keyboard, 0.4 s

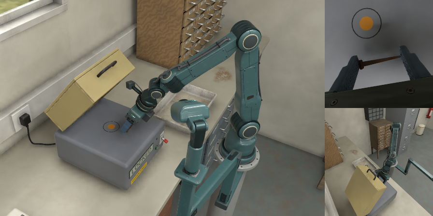R -66 817 931, -40 89 22, 48 0 88, 69. Camera 999, 4 62 78, 100 -6 0

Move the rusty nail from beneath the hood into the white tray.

> d29 r3 w47 k1 e3 x6
